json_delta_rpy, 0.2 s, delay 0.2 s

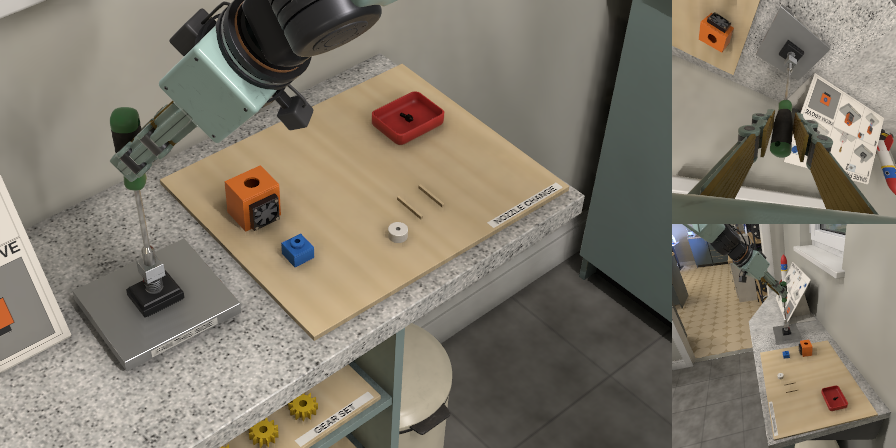R 718 -774 269, 27 -59 -76, 91 42 0, 33. Base. Camera 1123 78 1053, -44 -56 -70, -78 62 -1

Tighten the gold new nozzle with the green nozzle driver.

{"arm": {"position": {"x": -1.3, "y": 0.1, "z": -0.5}, "rotation": {"roll": -0.2, "pitch": 0.0, "yaw": 4.3}, "grip": 0.17}}
